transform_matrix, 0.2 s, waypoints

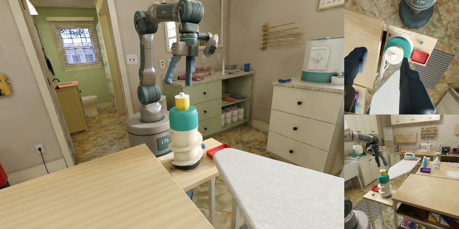R 483 -115 364, -3 -10 -99, 27 96 -10, 76. Camera 947 -611 481, -71 62 -34, 68 73 -9
matrix: -0.963 0.267 -0.035 0.483 0.269 0.958 -0.098 -0.115 0.007 -0.104 -0.995 0.364; gripper: 0.076

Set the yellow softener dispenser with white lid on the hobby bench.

matrix: -0.964 0.262 -0.035 0.484 0.264 0.959 -0.102 -0.114 0.007 -0.108 -0.994 0.354
